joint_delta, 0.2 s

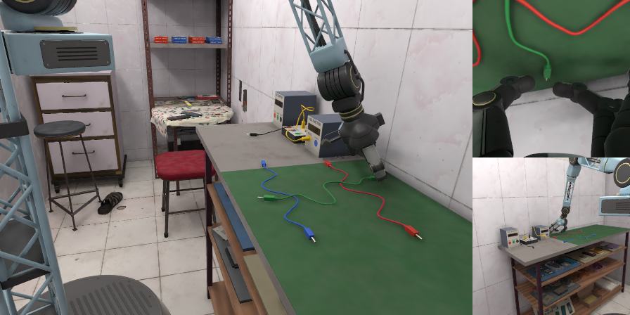R joints 36 63 -4 91 -54 -7 -28, 730 -515 885, 43 -27 -86, 66 74 10, 26, tips 0 -37 171, 30 118 162, 0 12 158, -30 116 164. Torso joints 687. Camera -100 -922 1242, 58 72 -37, 78 -62 2

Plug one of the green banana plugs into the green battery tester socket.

R489500488502520496511508t500506490i500506495m500514502r500509493
